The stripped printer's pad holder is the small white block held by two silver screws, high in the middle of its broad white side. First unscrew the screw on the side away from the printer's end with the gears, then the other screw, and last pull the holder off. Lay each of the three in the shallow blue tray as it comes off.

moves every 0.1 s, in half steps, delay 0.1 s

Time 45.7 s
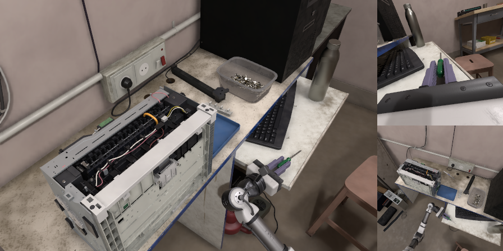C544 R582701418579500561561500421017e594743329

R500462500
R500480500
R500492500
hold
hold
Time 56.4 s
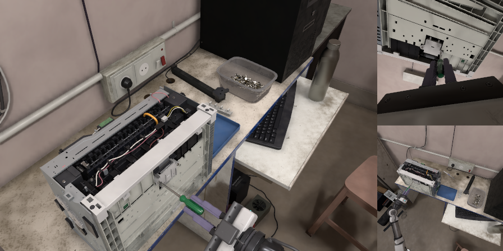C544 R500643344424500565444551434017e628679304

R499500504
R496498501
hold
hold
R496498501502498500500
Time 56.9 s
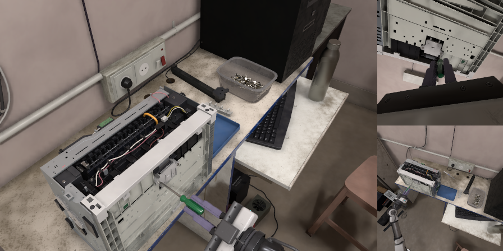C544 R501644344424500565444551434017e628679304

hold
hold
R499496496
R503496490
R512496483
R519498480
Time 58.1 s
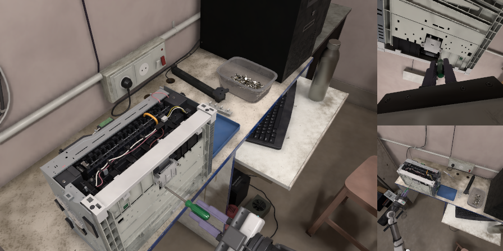C544 R503643341424500564445551434017e630680304

R484498512
R489500509
hold
R498500502
hold
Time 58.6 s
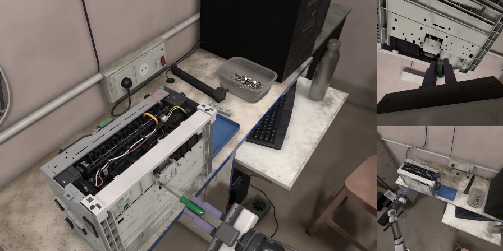C544 R500643343424500564445552435017e628679304

hold
hold
R500500502
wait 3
R498500502
R496500503
hold
hold
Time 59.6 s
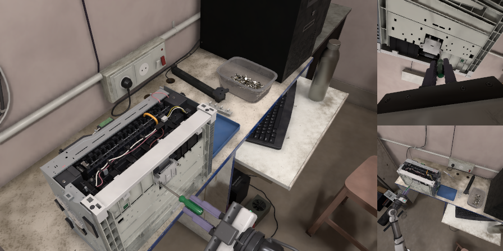C544 R500643343424500564445552435017e628679304

R500502502
R499504504
hold
R501504504
R501504504
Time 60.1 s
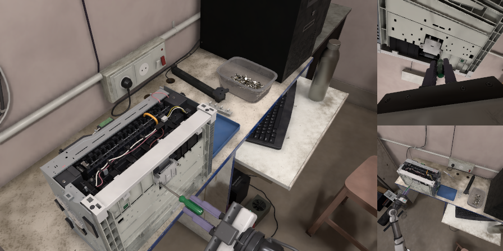C544 R500643343423499564445552435017e628679304

R501504506
R499504506
R495502505
hold
hold
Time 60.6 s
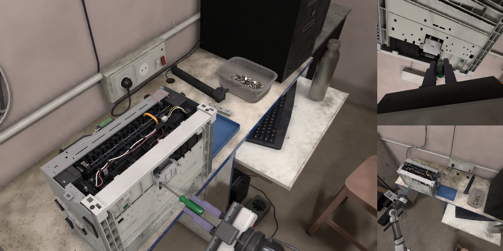C544 R500643344423499564445552435017e628679304

hold
R496500501
R494500497
hold
R493500495
hold
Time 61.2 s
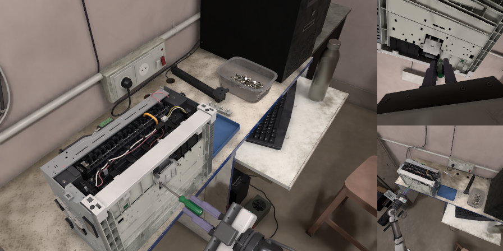C544 R500643343424500565444552436017e627679304

hold
R492502499
R494500501
hold
hold
hold
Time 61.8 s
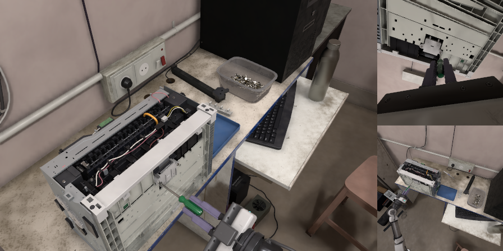C544 R500643343424500565444552435017e627679304

R497500504
R501498506
R503498506
R501498506
R503498506
hold
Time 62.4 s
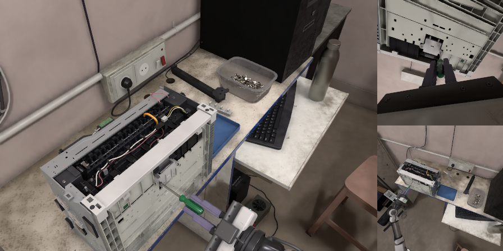C544 R500643344423500564446552434017e628679304

R501500506
R497500504
hold
hold
hold
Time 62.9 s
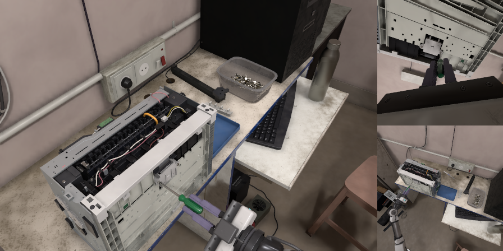C544 R500643344423500564446552434017e628679304

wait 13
Re497500492
hold
Re497500490
hold
Re496500487
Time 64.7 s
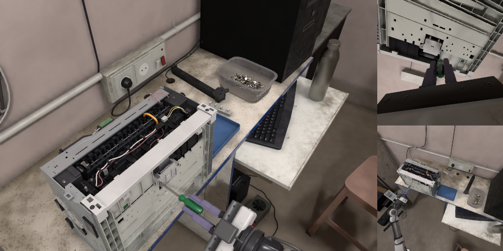C544 R500643344423500564446552434017e628679303

hold
Re496498481
Re495498475
Re495496463
R498498502511502491500e496496471
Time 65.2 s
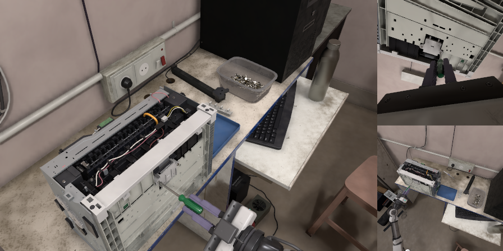C544 R500643344423500564445552434017e627679296

R498498502545500464500
R496498503577500440500
R496498503590500427500
R496498503595498426500
R496500503595498424500
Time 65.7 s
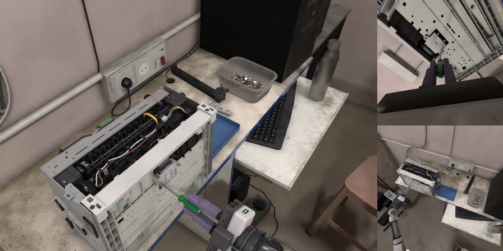C544 R500642344424500565478594474017e627679302

R496500501593498424500
R496500501593498424500
R496500501593498424500e496502528
R494502501593498424500
R494502501593498424500e493498552
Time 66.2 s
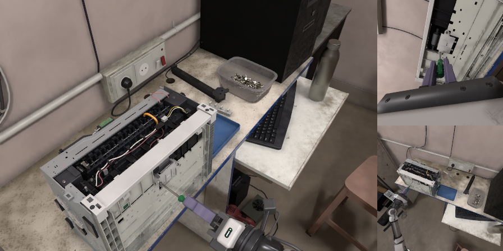C544 R500641344424500565543575551017e626679307

R494504501593498424500e492492576
R496506501593498424500
R496506501593500424500
R496506503591500423500
R496506503591500421500
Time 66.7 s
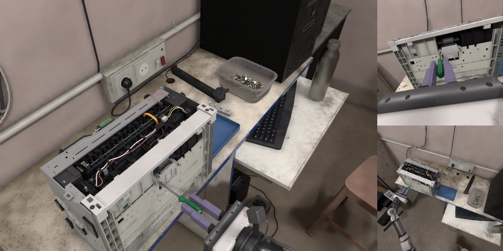C544 R499641343424499565563479574017e624676328

R497506506586500427500
R497506506566502444500
R497504506548502460500
R497504506539502467500e467450584
R497504508537502467500e442410630
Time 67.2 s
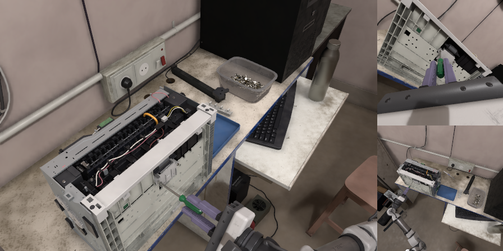C544 R499642342424499564535416541017e619667347

R497504508539502467500e423376641
R495502507541500465500e413354624
R495500507541500463500e406340599
R493500507541500463500e404336568
R491500505543500461500e404336540
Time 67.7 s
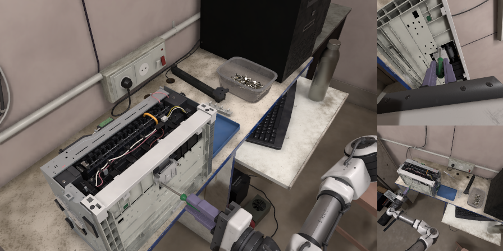C544 R499642343424499565508401508015e598631375

R491500505548500458500e397324513
R491502507555500453500e393312486
R493502509555500451500e399320456
R495500507537502465500e435380459
R497502504e473450478
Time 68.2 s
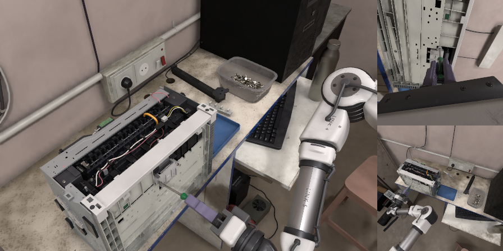C544 R500642342423498564472411464015e574590371

R502504502e493490495
R506504497496502499500e498502498
R509504495465502524500
R509504491428502553500
R507502493408502571500
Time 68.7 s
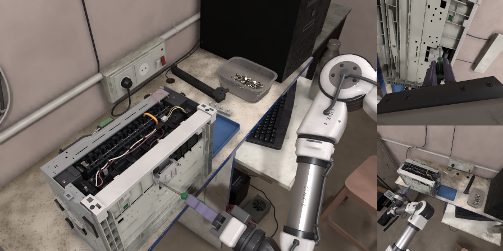C544 R501643342423500564480405476015e577596374

R501498490407500578500
R501496492409498579500
R503496494409498579500
R504498497407498578500
R504498497407500578500
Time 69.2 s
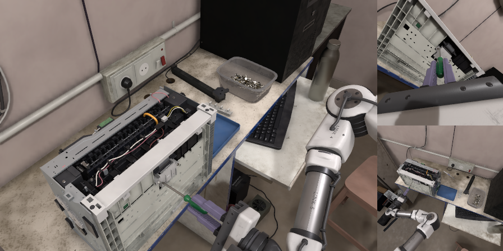C544 R501642341424501565546429554015e592621377

R504498497407500578500
R504500497407500578500
R506502497407500578500
R506502497407500578500
R504502497409500579500
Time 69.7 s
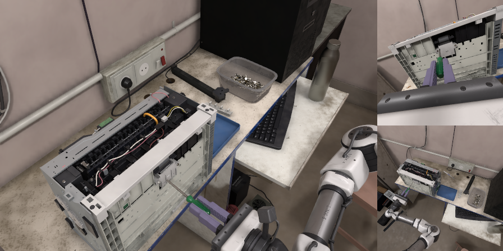C544 R503641340424501565561532572015e608645370

R504502497407500576500
R504504497407500576500
R504502497407500578500
R503504494407500578500
R503504494407500576500
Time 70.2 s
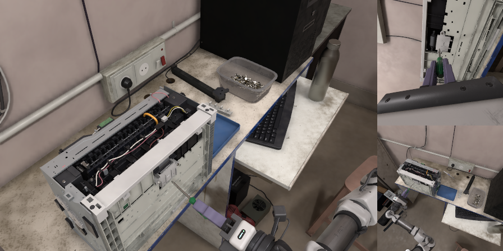C544 R504642340424500565509599511015e620664353

R500504498407500576500
R498504500405500578500
R494504499405500578500
R494502499410500573500
R496502499441500549500
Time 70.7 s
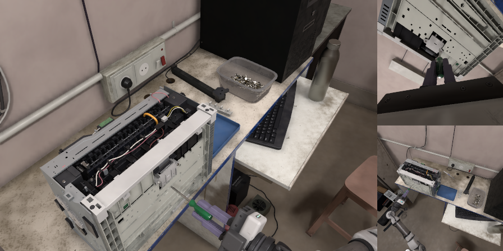C544 R504643340424500564447558438015e627675333

R498500500475500521500
R500500500496500503500
hold
R500500498500500500500
R501498496494498513500
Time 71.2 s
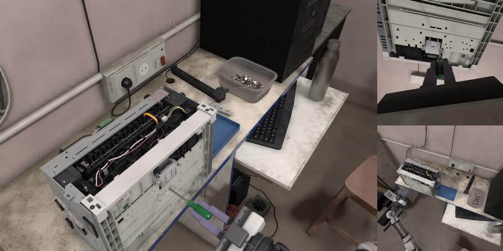C544 R503643340424500564440537429015e628676330

R501494492486498528500
R503492492481496536500
R503492490477496539500
R503494494460498545500
R500498498440500555500
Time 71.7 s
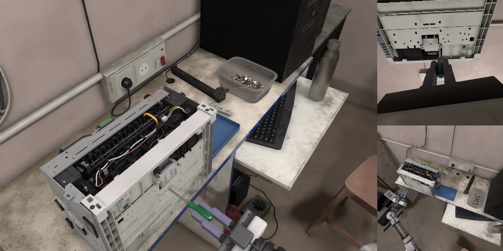C544 R504641339424488564436507424015e630676329

R498500500428500559500
R496500501425500561500
R496500503430500557500
R496502501434502554500
R496500501444500545500
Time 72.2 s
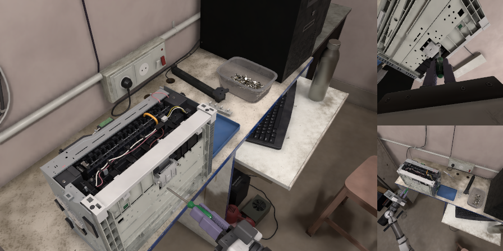C544 R503641339430491570452433443015e628679311

R498500502457500535500
R498498502475500521500
hold
R500500500
hold
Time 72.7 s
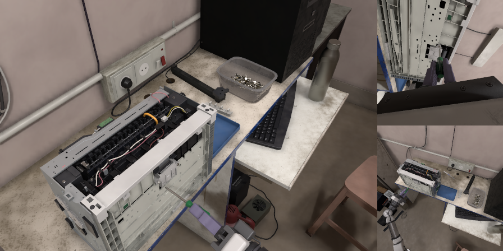C544 R503642340431494573470412464015e627679304

R500500500500500500500
hold
hold
hold
hold
hold
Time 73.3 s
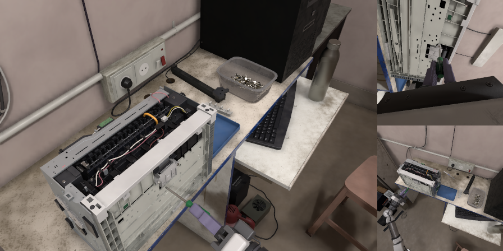C544 R503642340431494573470412464015e627679304

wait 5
R500498500
hold
hold
R498500500
Re499500506
Re499500510
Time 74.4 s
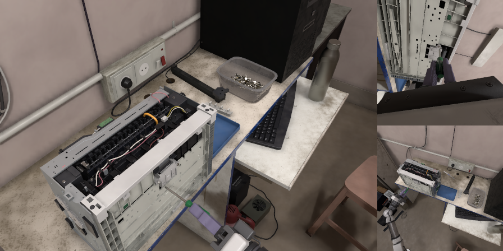C544 R503641340431494572470412464015e626679302

Re500500512
Re499500510
Re499500510
Re499500510
R500500500500500502500e499500510
Re499500510
Re497500504
Re498500500
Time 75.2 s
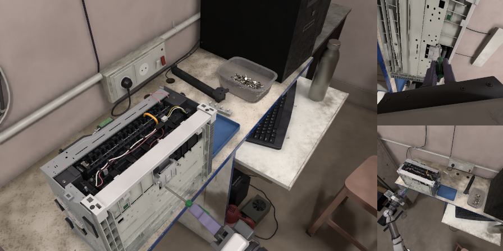C544 R503641340431494572471411464015e627679304

Re498500500
Re498500500
Re498502500
hold
hold
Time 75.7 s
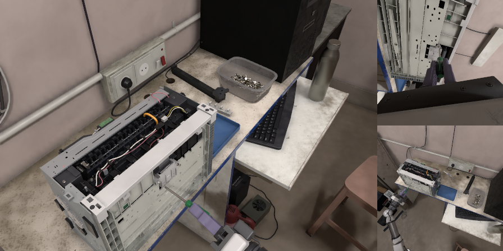C544 R503642340431494572471411464015e627679304

R500500502
R500500500498500500500
Re498500500
R498500500e498502502
Re496502503
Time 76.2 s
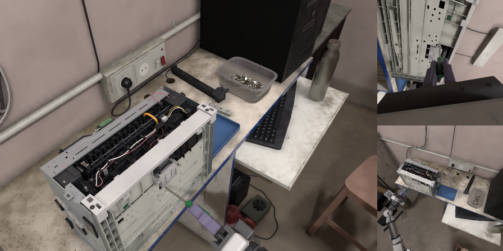C544 R503642340431494572471411465015e627679304

R500500502
R500500500
hold
hold
hold
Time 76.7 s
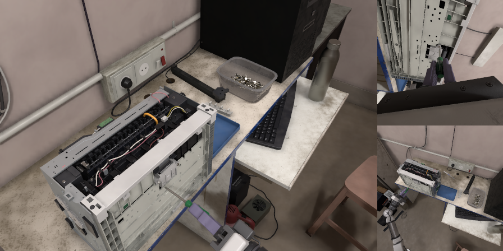C544 R503642340431494572471411465015e626679303

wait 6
R495502507496500503500
R490502513491498507500
R488500515491498505500
R489500511
hold
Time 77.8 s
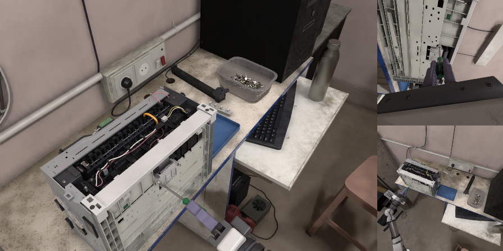C544 R501642342431496572474409469015e625679300

hold
hold
R498496500
hold
R498496500
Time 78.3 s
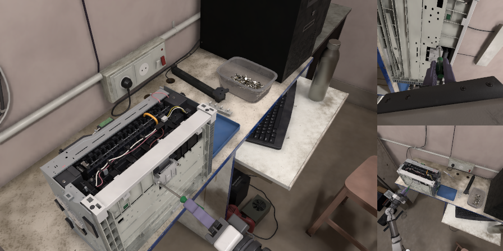C544 R500642343431496572474409469015e624679299

hold
hold
hold
R498500502
R496502503
R497502504
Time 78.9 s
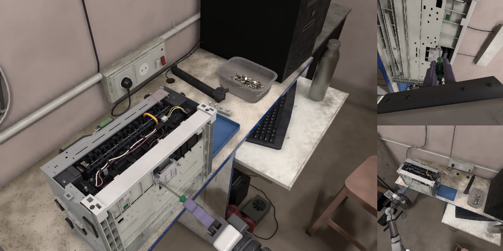C544 R499641343431496572474409469015e624679298

hold
hold
R500504502
R500506502
hold
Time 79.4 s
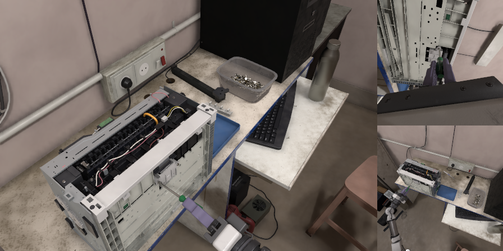C544 R500642343431496572474409469015e624679299

R498504502
R498504502
R497502504
R496500503
hold
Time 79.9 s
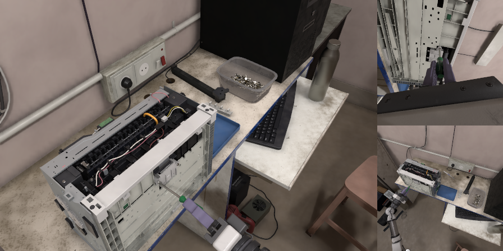C544 R500642343431495572474409469015e624679299

hold
R495502505
hold
R496502503
R500500500
R507498495
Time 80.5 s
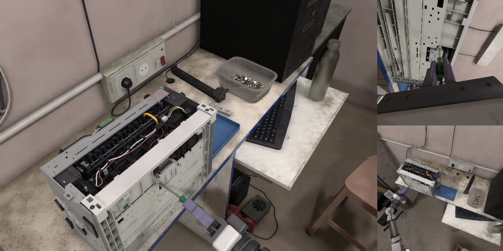C544 R500642343431496572474409469015e624679299

R516498488
R520498483
R516500488
hold
R500500500
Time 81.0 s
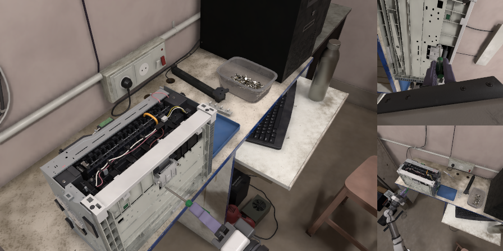C544 R503642340431496572474409469015e627679304

hold
R498500502
R493498505
R487498510
R487498510
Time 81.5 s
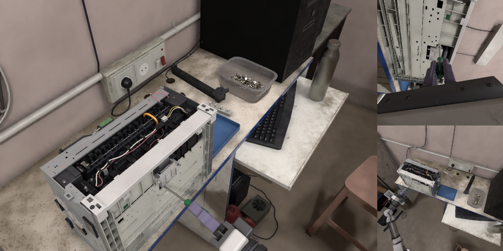C544 R501642341431496572474409469015e625679301

R489500509
hold
R498500502
hold
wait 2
R498498500
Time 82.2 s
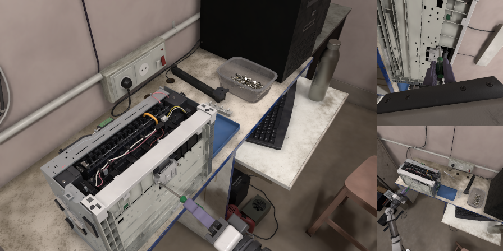C544 R500642343431496572474409469015e624679299

hold
hold
hold
R499500504
R497500504
R497500504
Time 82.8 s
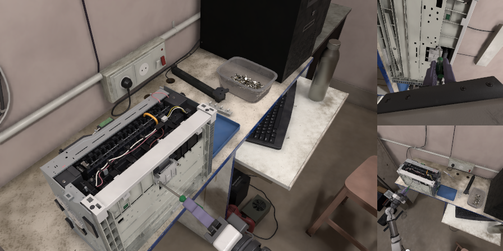C544 R500641343431496572474409469015e624679298

hold
R500502502
R500504502
R500506502
hold
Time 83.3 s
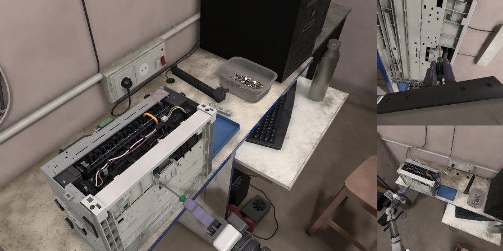C544 R500642343431495572474409469015e624679299

R498504502
hold
R498504502
R496502503
hold
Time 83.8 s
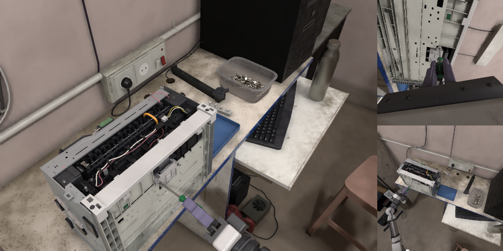C544 R499642343431495572474409469015e624679299

hold
R498502502
hold
R498500502505500495500
R496498501534500470500
R496496501568500444500
R496496503586498433500
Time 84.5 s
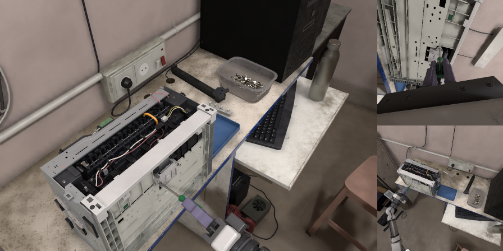C544 R499642343431494572462419456015e624679300

R496496503588498429500
R496496503590498429500
R494498501592498429500
R494498501592498429500e513500524
R494498501590498427500
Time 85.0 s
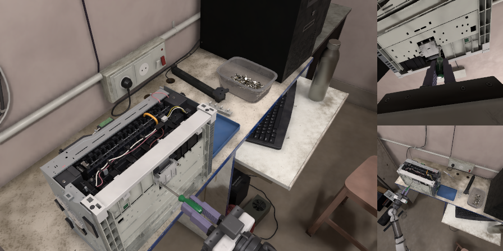C544 R499641343424489564435507424015e628679309

R494498501590496427500
R494498501590496429500
R494500501592496429500e501500506
R494500501592496429500
R492500501592496429500
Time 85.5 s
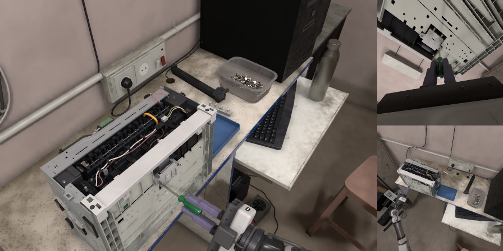C544 R499641343418496557471589465015e630679312

R492500499590496429500
R492500499590496429500
R494500501590496429500
R494500501592496429500e481498443
R494500501592496429500e479496447
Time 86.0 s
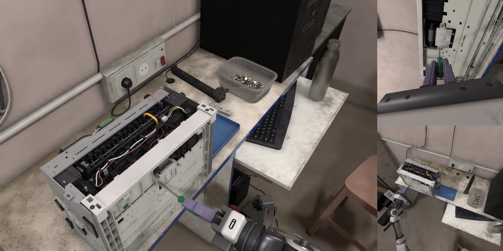C544 R499642343419507558535586538015e626679303

R494500501592494429500
R494498501590494429500
R494498501590494429500
R494498499586494433500e486496486
R496498497556494457500
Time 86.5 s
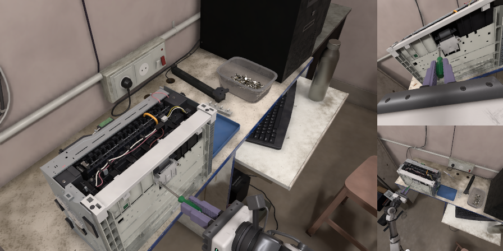C544 R499642343425513565566501575015e621678294

R501498494524496485500
R505498491
R508498487497496506500
R510496485464498529500
R508496485428498559500
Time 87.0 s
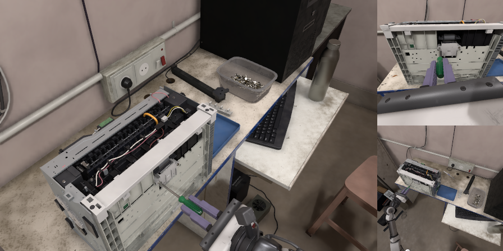C544 R500642342426511566564485575015e624679298

R503500494410500573500
R502500498405500576500
R502498498405502576500e523502555
R504498499405502576500
R504500499405502576500e521498537
